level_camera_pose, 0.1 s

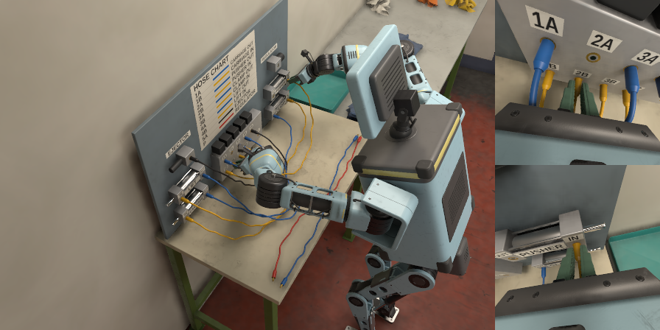R 134 1288 1764, -65 64 40, 53 1 85, 12. L -120 1406 1351, -62 64 45, 53 -8 84, 12. Base. Camera 1489, -4 72 69, 100 6 0
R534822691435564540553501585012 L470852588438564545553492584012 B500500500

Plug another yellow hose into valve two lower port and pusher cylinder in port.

R534822691435564540553501585000 L470852588438564545553492584000
